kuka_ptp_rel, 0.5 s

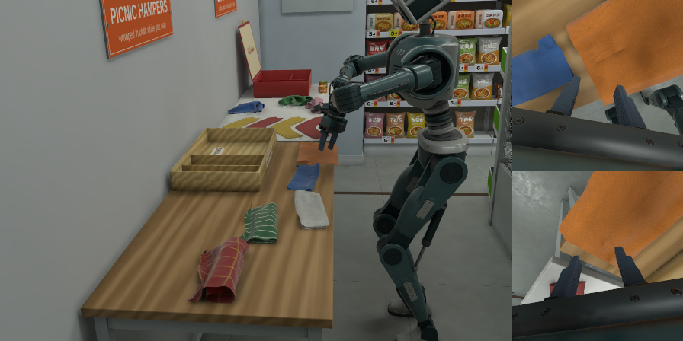R joints 70 45 -91 126 53 -83 -58, 390 -140 67, 28 1 -96, 60 78 19, 50. L joints 80 33 -102 121 57 -80 55, 391 84 65, 29 -1 -96, -60 -78 -18, 50. Torso joints 418. Base. Camera 362 2136 706, 14 -93 -34, -99 -13 -4

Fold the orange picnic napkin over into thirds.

R: PTP_REL {A1 -5.13, A2 1.80, A3 -1.70, A4 8.37, A5 -15.77, A6 -3.05, A7 22.56}
L: PTP_REL {A1 0.72, A2 -0.84, A3 -6.85, A4 8.41, A5 -13.64, A6 -3.13, A7 -3.75}
